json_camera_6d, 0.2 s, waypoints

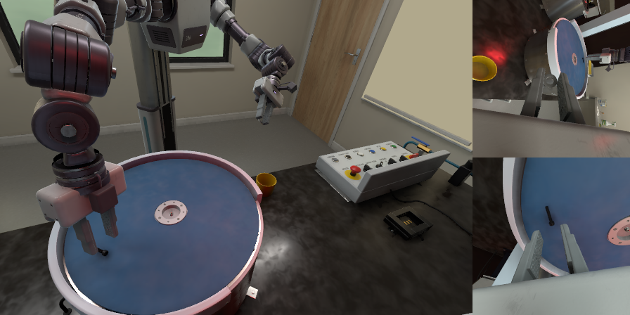R -241 154 402, -5 90 44, 37 -39 84, 32. L 81 -114 706, -25 87 -42, -66 -47 -59, 23. Camera 610, 9 -80 -59
{"right": {"position": [-0.241, 0.154, 0.402], "rotation": [-0.926, -0.206, 0.315, 0.373, -0.388, 0.843], "gripper": 0.032}, "left": {"position": [0.081, -0.114, 0.706], "rotation": [0.712, -0.129, -0.690, -0.658, -0.467, -0.591], "gripper": 0.023}}

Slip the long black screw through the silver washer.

{"right": {"position": [-0.242, 0.157, 0.401], "rotation": [-0.927, -0.205, 0.315, 0.372, -0.382, 0.846], "gripper": 0.032}, "left": {"position": [0.082, -0.114, 0.706], "rotation": [0.713, -0.128, -0.689, -0.656, -0.468, -0.592], "gripper": 0.013}}
